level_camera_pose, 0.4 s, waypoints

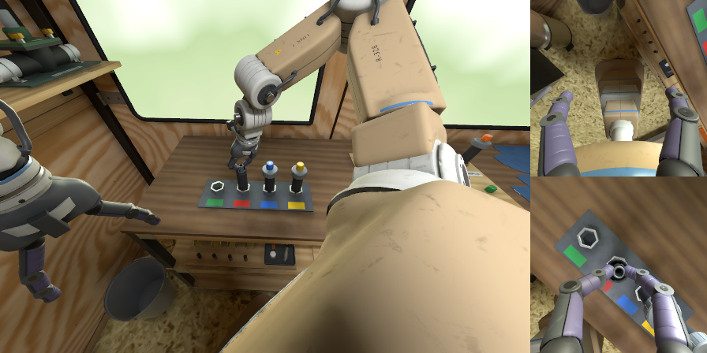R -81 400 447, -23 93 30, 77 -1 63, 10, tips 0 -14 146, 0 13 146. L -252 287 115, 0 100 0, 62 0 79, 126, tips 0 75 146, 0 -74 147. Base. Head -52 45. Camera 540, 0 71 70, 100 0 0
R480600362477593530577499563010t500500500i500500500 L437572279500600500562500579126t500500500i500500500 B500500500 E500500

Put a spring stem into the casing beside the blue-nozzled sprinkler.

R480600362477593530577499563012t500498500i500502500
